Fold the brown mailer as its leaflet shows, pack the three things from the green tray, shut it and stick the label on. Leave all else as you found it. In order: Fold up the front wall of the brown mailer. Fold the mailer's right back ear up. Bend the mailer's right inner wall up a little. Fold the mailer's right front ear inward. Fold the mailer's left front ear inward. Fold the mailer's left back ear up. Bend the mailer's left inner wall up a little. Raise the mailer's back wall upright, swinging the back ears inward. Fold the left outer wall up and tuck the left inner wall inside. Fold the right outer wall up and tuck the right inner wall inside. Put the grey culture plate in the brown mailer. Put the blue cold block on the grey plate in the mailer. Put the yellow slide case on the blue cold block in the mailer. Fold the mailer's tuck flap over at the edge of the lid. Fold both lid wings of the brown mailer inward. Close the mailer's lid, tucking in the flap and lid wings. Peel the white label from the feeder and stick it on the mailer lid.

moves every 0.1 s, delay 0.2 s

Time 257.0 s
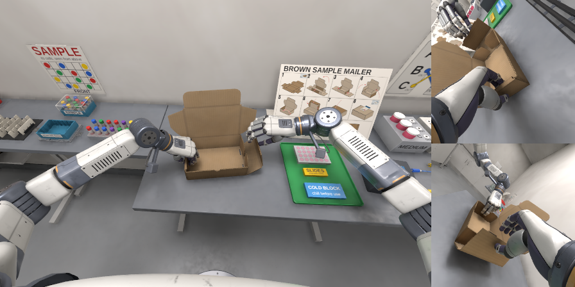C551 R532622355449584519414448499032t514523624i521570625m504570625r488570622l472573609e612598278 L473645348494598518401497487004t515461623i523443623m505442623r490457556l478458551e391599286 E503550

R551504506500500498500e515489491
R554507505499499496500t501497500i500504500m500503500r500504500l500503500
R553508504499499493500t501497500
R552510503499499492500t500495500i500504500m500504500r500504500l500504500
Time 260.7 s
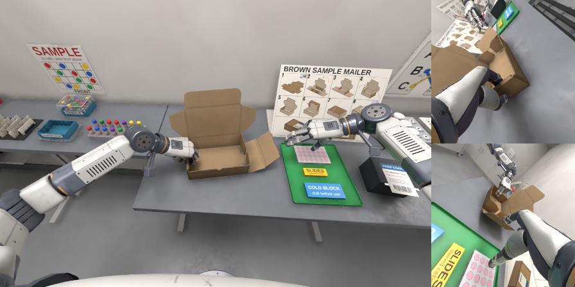C550 R579630356466592517406466499096t515487623i523602625m506606625r490539567l479538561e623588273 L474645349507598521402510485004t514461622i523443623m507442623r490457556l478458551e388600282 E503550

Rr500501499 L500514498t500499500i500500499m501500500r500500501
L500514498t500501500i500498500m501498500r500500501
Lt500501499i500497500m500497500r500500501
L499514498t500500499
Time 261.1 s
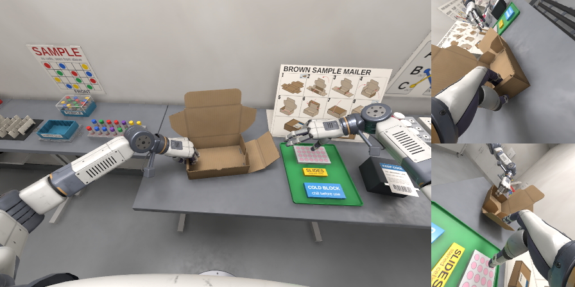C550 R579630356466592517406466499096t515488623i523602625m506606625r490540566l479539560e623588273 L475645349507597521402511485007t514464623i523443623m507442624r490456556l478458551e388601281 E503550

Li500501500
Lt500501500i500500501m500498500
L498513498m500498500
L498514498t501509501i500494501m500494501r500501503l500500502
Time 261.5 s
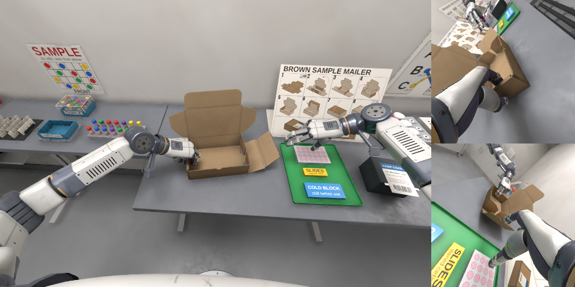C550 R579630356466592517406466499096t515488623i523602625m506606625r490540566l479539560e623588273 L475646349508597521402511485011t514466623i523441623m507439624r490456556l478458551e388601281 E503550

L498516498t502511501i501493501m500494501r500504506l500501504
L498518498t501509501i501493501m500495501r500504511l500501503
L498520498t501503501i501495501m500497501r500503510l501502505
L498522498t500500501r500501510l501501503
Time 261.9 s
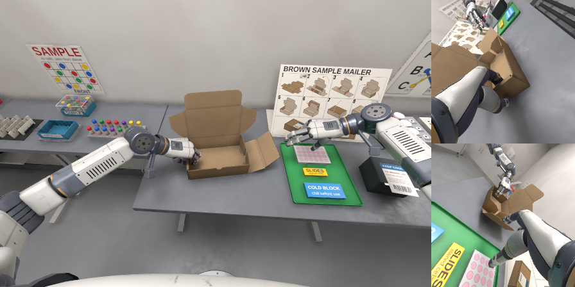C550 R579630356466592517406466499096t515488623i523602625m506606625r490540566l479539560e623588273 L475646349508597522402512485025t515474624i523435625m507433624r490458556l478459554e388601281 E503550

Lr500500511l500500503
Li500499500r500500512l500500502
Lr499499512
Lr499498512
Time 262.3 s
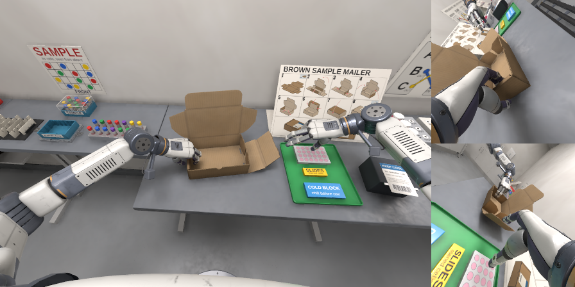C550 R579630357466592517406466499096t515488623i523602625m506606625r490540566l479539560e623588273 L475646350509597524402513485029t515476625i524432625m507431625r491462560l478460557e388601281 E503550

R500503504t500501500i501502499 L500522499l501500501
R499506505499499500500t500505501i500499500m500497500l500500499 L502517499494499502500r499497512
R497508505m500495500l501500500 L504511499494498502500r499496512
R496510505t500509503i500501500m500497501l500500499 L504510500494498502500r499495512l500501501
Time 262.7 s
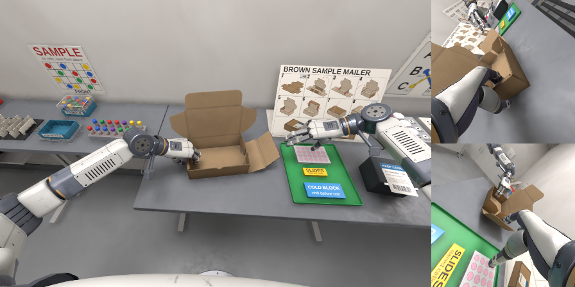C550 R579630357466592517406466499096t515488623i523601626m506606625r490540566l479539560e623588274 L475646350509597524402513484029t515476625i524431625m507431625r490463563l478460559e388601281 E503550

R496510505500499500500t500514503i500499500m500495501r500500497l500500498 Lr499494512
R496509504t500502500i501502499m500497500r499500500l500499500 Lr499494511
R495509504t500500499i501501499m500497499r500500501l500500501 L501512499
R495510504i501504498m500497499 Lr500496508
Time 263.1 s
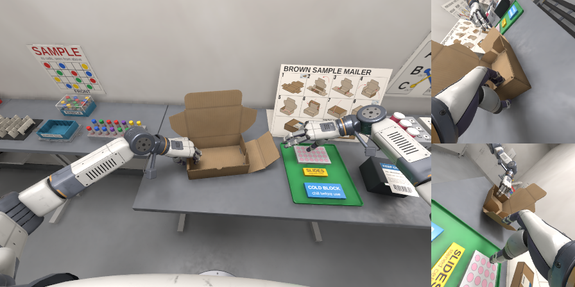C550 R577633357466592516406466497084t515500626i523597627m506601626r490540565l479539558e621590275 L475645349508597522403512481029t515476625i524431625m507431625r489460569l478461560e388601281 E503550

R495510504500499500500t500502499i500499498m500495500 Lr500496507
R496509504t500502500i500503499m500498500 Lr500497506
R496510504t500511501m500495500r500500498l501500498
R495510505t500503500i500501499m500496500r499500500l501500500 Lr500499505
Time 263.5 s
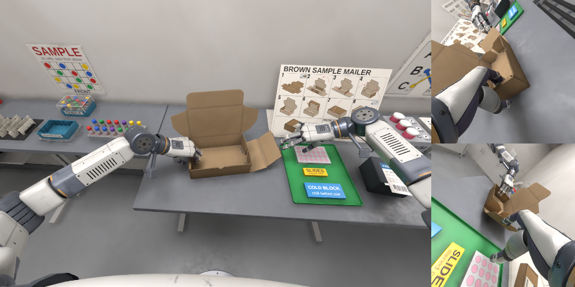C550 R575636358466592516406466496081t515499624i524594627m506596625r490540566l478539560e619591276 L476645349508597521403512481029t515476625i524431625m507431625r490457570l478461560e389601281 E503550

R495510504500499500500t500504500i500492499m500495500r499500500
R495509504t500501499m500495500r500500501l500500501 Lr500500504
R494508503t500503500i500502500m500497500 Lr500500504
R483501502499500502500t501515500i500499501m500491500r500500498l500500498 Lr500501504
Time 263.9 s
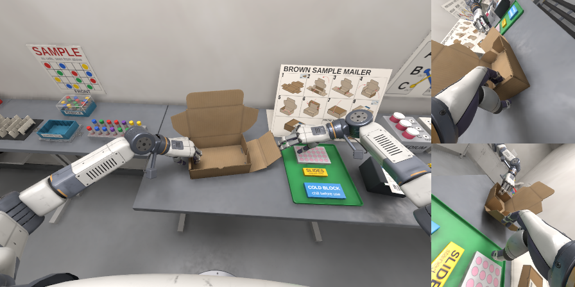C550 R573639359465592516406466496072t515504625i523592626m506591625r490540566l479539560e617593277 L476645349508597521403512481029t515476625i524431625m507431625r490457569l478461560e389601281 E503550

R470492499499500503500t500504500i500497500m500495500r500501500l501500500 Lr500501504
R462486498499500504500t500503500i500492499m500496500r500500501l500500501 Lr500501504
R460484496500500504500t499500500i500493499m500497500r500500501l500500501e500501499 Lr500501504
R461483497500500504500t500501500i500502500m500499500 Lr500502503
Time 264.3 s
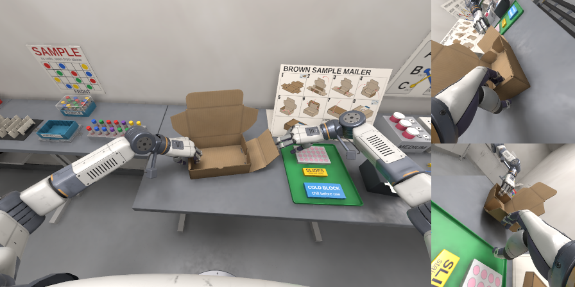C550 R565638358463592515407463496058t515513625i523589626m506583625r490540565l479539559e616595277 L476645349508597521402512481029t515476625i524431625m507431625r490458568l478461560e389601281 E503550

R461483497500500504500t500510499i500499500m500495499r500500498l500500498
R461486498500500501500t501520497i500494500m500491498r500500497l501500497 Lr500502503
R461490498500500499500t502529493i499487499m500485497r500500497 Lr501502502
R463493499500500498500t502526493i499486498m500485497r500500497l501501497
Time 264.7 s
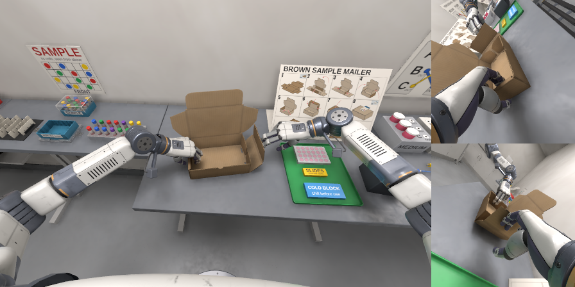C550 R549631357458590515409458496050t515517624i524585626m506580625r490540565l478539559e614595278 L476645349507598521402511481029t515476625i524431625m507431625r490460567l478461560e389601281 E503550

R465498498t499486502i500499500m501505502r500500502l500500502
R468505498i501505501r500500502l500500502e492504507
R471511498t498477505i502508502m500510503l500500502
R478517499i501506501r500500502l500500501 Lr500501503
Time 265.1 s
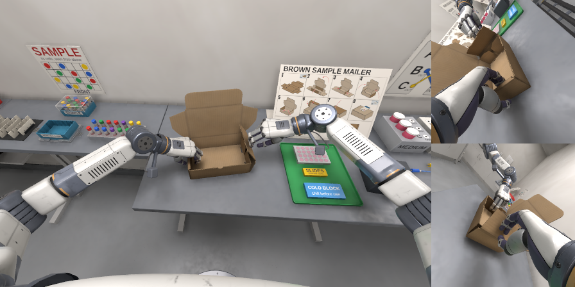C551 R535629355460590515408460496024t516533622i523572624m506570624r490540564l479540557e611596281 L476645349507598521402511482029t515476625i524431625m507431625r491461566l478461560e389601282 E503550

R482521499t500501500i501503501m500498500r500500501
R490522500500500498500t500502500 Lr499500503
R495520501500500496500t500505500i500496500m500495500
R499519502500500492500t501509499i499495499m500497499
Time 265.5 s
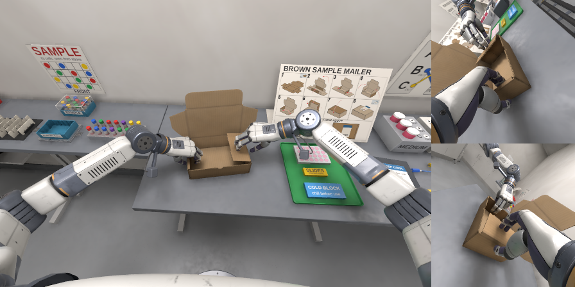C550 R527635355460590515408460496044t515518624i524577626m506576625r490540566l479539559e607599282 L476645349507598521402511481029t515476625i524431625m507431625r491461565l478461560e389601282 E503550

R499519501501500488500r500500498l500500499
R499515501505501485500t501508499i499497499m500498499l500500498
R498510500508501484500i500498500m500497500r500500498
R499507499510502483500i500497500m500497500r500501498 Lr500500504
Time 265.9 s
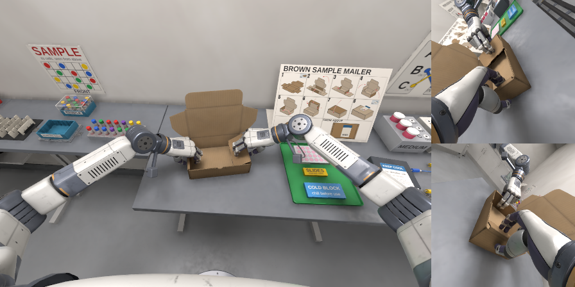C550 R527642355471594516404471495035t515523624i523573625m506573624r490540565l478539559e607598283 L476645349507598521402511481029t515476625i524431625m507431625r490461565l478461560e389601282 E503550

R499506499510502484500t500506499i500497500m500497500l501500499
R498505500507501483500t500507499i500495499m500496499r500501498e501487509
R497505501504500482500t501508498i500495499m500496499l501501499 Lr500499504
R496504502501500481500t501508498i500495499m500496499l500501499
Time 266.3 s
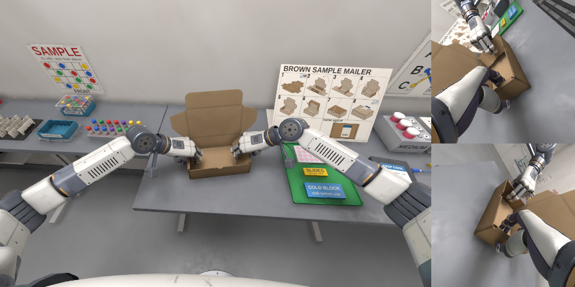C550 R528644355493595529400494495029t514527623i523571625m506570624r490541563l479539557e609594285 L476645349507598521402511481029t515476625i524431625m507431625r490461565l478461560e389601282 E503550

R496504501501500482500t501509498i500496499m500496499r500500499l500500499
R498503501500500488500t501511498r500500498l500500499
Rt501512497i500497500m500496500l500500499 Lr500500504
Rt501514496i500496500l500500499
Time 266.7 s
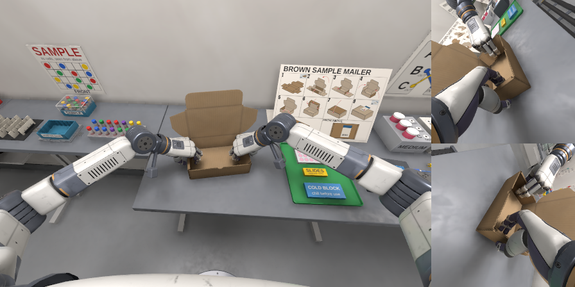C550 R527645355516593532402518495024t515528623i523567624m506566623r490541562l479540556e605591292 L476645349507598521402511481029t515476625i524431625m507431625r490460565l478461560e389601282 E503550

Rt500515496i500495500m500495499l500500499
Rt500516495i499494499m500494498r500501499
R499502501t501518495i499494499m499493498l500501499
Rt501519494i499493498m499492497r500501499 Lr500501504
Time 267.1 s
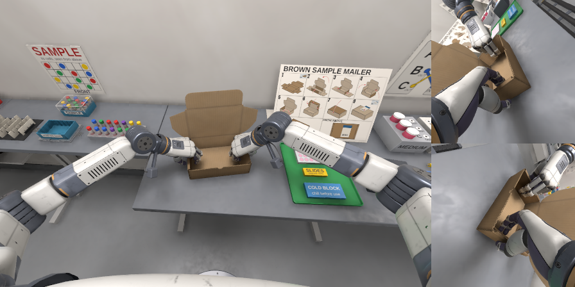C550 R528645355518593532402520496021t515529623i524566625m506566624r490541560l478540554e604591292 L476645349507598521402511481029t515476625i524431625m507431625r490460565l478461560e389601281 E503550

hold
Rt501521493i499492498m500491497r499500499l501500499
Rt502522493
Rt502523492i499491498m500490497r500500498
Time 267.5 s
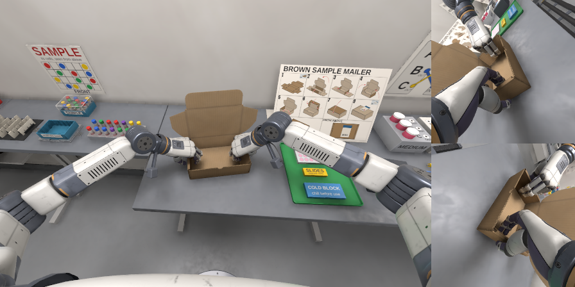C550 R528645355518593532402520495020t514530623i523565624m506565624r490542559l478541554e604591292 L476645349507598521402511481029t515476625i524431625m507431625r490460565l478461560e389601281 E503550

Rt502524491m500490496l500500499
Rt502525490i499490497m500489495r500501499 Lr500500505
Rt502526490r500501499
hold
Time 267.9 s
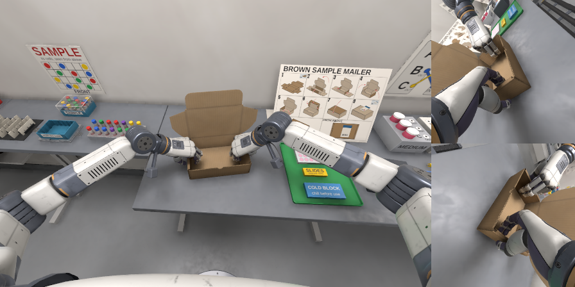C550 R528645355518593532402520496019t515531623i523564625m506564624r490542557l478541552e604591292 L476645349507598521402511481029t515476625i524431625m507431625r490460565l478461560e389601281 E503550

Rt502527489i499490497m499488495l500501499
hold
R498502501500499497500
R497503501500499492500
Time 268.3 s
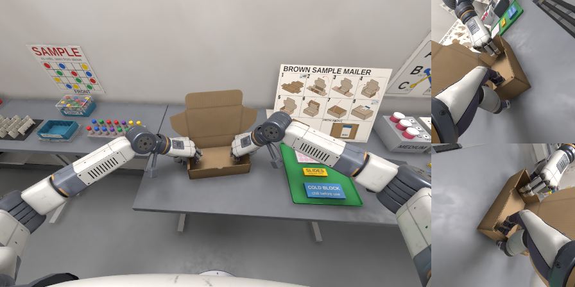C550 R528645355518593532402520496018t514531623i523564624m506564624r490543557l478541552e604591292 L476645349507598521402511481029t515476625i524431625m507431625r490460566l478461560e389601281 E503550

R497503502500499487500
R497504502500500486500
R498505502501500486500
R498505501501500486500
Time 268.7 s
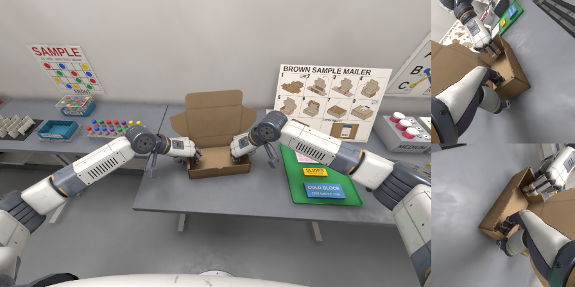C550 R528646355528590532405532495015t514532623i523563624m506563624r490543557l478542551e601589296 L476645349507598521402511481029t515476625i524431625m507431625r490460566l478461560e389601282 E503550

R498505501500499485500
R497506501500500484500
R496505501500500487500t501522491r499501499
hold
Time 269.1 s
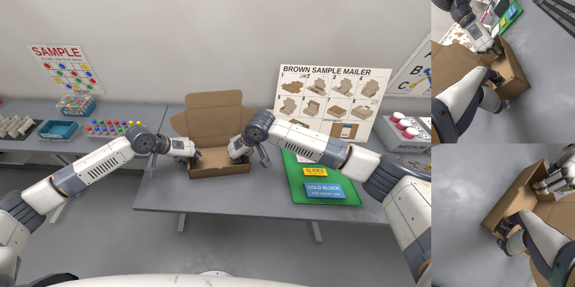C550 R529646355543584534412548495012t515535622i523562624m506562623r490543557l478542551e595588300 L475645349507598521402511481029t515476625i524431625m507431625r490460566l478461560e388601282 E503550

hold
hold
R497503500499501501500t499519494i500493498m500492497
R498502501499501506500t499517495i500494498m500493498
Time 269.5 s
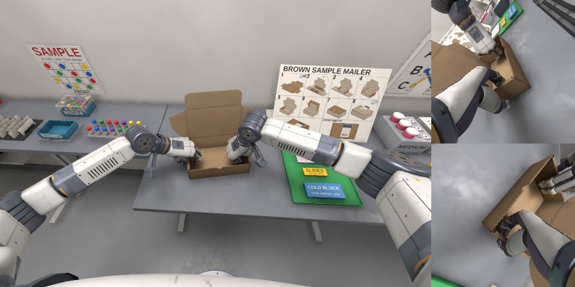C550 R529646355548581534415552495012t515535621i523562624m506562623r489544556l478542551e594588301 L475645349507598521402511481029t515476625i524431625m507431625r490460566l478461560e388601282 E503550

R500501501499501509500t499514496m500494498 Lr500500505
R501500501499500511500t499512497i499495499
R501499502498500512500t500512497i499494499m500493498
R501498502497501513500
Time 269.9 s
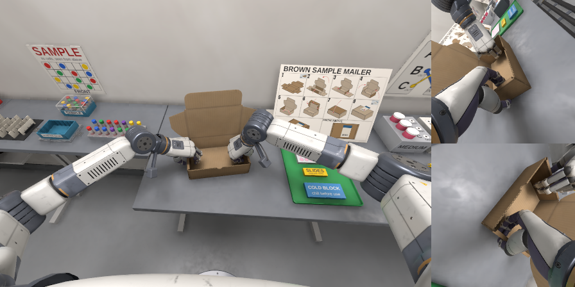C550 R529646355539586533410543495009t514538621i524562624m506561623r489544556l478542551e599589297 L476645349507598521402511481029t515476625i524431625m507431625r490460565l478461560e389601281 E503550

R502499503497501513500t500510497
R502499503496501513500t500512496
R502500503495501513500t499505499i500498500m500497499
R502500504493501513500
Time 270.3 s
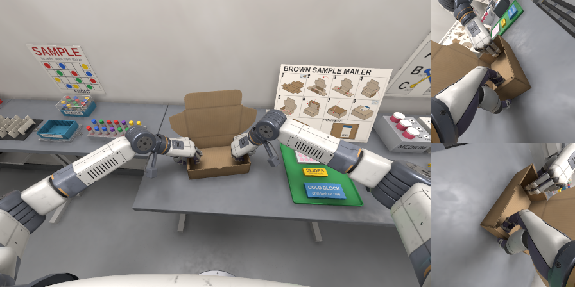C550 R529646355523593530403526494007t514538622i523560624m506560623r489544556l478542551e603591293 L476645349507598521402511481029t515476625i524431625m507431625r490460565l478461560e389601281 E503550

R501501503492501514500t499506498i500497499m499495498
R502502504492501514500t500505498i500498499m499496498
R501507503494500515500t500507497m499495498
R502513502496500515500t501511496i499498499
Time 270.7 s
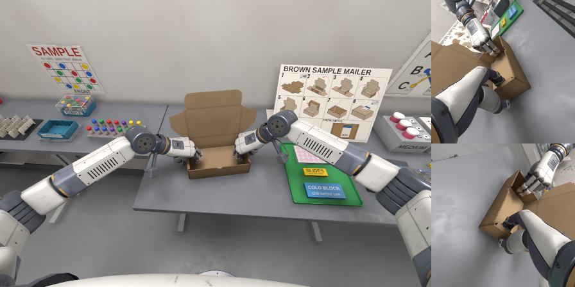C550 R529646355505598521400507494007t513538623i524560624m506560624r489544556l478542551e605593290 L476645349507598521402511481029t515476625i524431625m507431625r490460565l478461560e389601281 E503550

R503515502498500511500t501515495m500495498
Rt504517494i499496499m500496498
R503516502
R503517502t504515495i500498499m500497498
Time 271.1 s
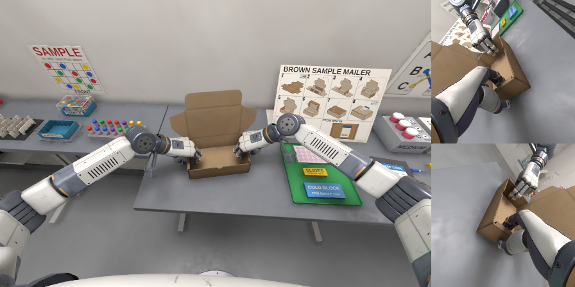C550 R529646356488598519401490493010t513534623i523558624m506559623r489544556l478542551e606596288 L476645350507598521402511481029t515476625i524431625m507431625r490460566l478461560e389601282 E503550

Rt503512497i500501500m500499500
R503518502t502508498m501500500
Rt500503499i500499500m500499500
Rt500499500i499500500m500501500r500500501
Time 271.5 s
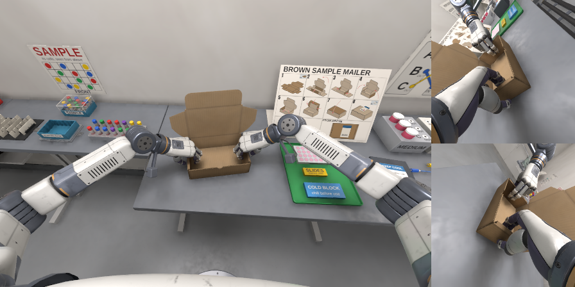C550 R529646356489597520401490493010t514533624i523558624m506559623r489544556l478542551e606596288 L476645350507598521402511481029t515476625i524431625m507431625r490460566l478461560e389601282 E503550

R504518502t500498500i500502500m499503500r500500501
Ri500503500
R505518501 Lr500500503
hold
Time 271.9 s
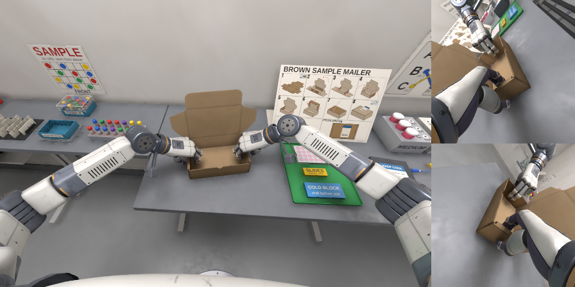C550 R528646356488597520401489493016t513530624i523560624m506561624r489544555l478542551e606597288 L476645350507598521402511481029t515476625i524431625m507431625r490460566l478461560e389601282 E503550

R505518501496501499500
Rt500497499i500504500m500504500r500500502l500500501
R505519501t501495500i500507501m501506501r500498507 Lr500500503
R505520501t502494500i501508501m501508501l501498505
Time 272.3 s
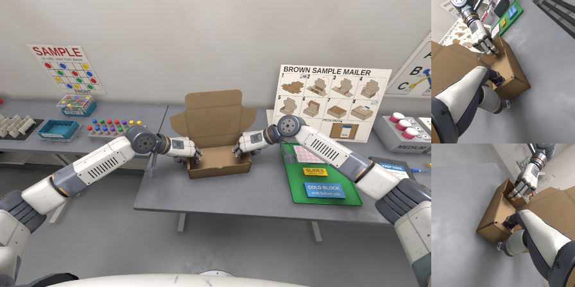C550 R528646356488597520401489494018t513529624i523562624m505563624r489544555l478542551e606597287 L476645349507598521402511481029t515476625i524431625m507431625r490460566l478461560e389601282 E503550

R505522501t501497500i501506501m501505501r500497512l501498506
R505524502t501499501i501502501m500501501r500498510
Ri500500501r500498515l500500503e496503501
Rr500499515
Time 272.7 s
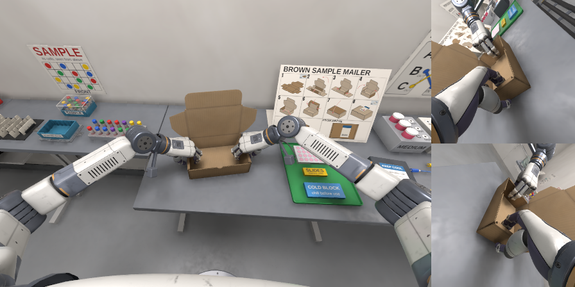C550 R528647357487597521401488494032t515524624i524570625m506570625r490542557l478540556e606597287 L476645350507598521402511481029t515476625i524431625m507431625r490460566l478461560e389601283 E503550

Rr500500516l501500502
Rr500501516
Rr500503515
R501524502495500497500i500499500r500502515l501499501
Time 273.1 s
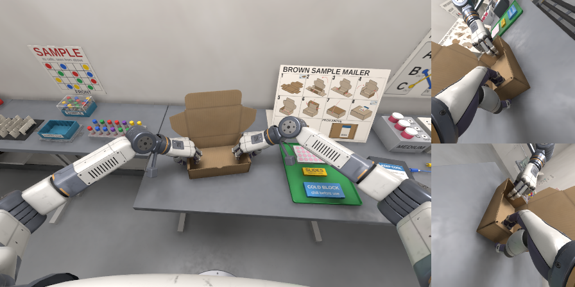C550 R529646357487597522401488494031t515524625i524570626m506569625r490539561l478540558e607596288 L475645350507598521402511481029t515476625i524431625m507431625r490460566l478461560e389601283 E503550

R500521502496500496500
R499517502498500496500r500503514
R499514502499499496500r499504514 Lr500500503
R498511502500499496500t500501500
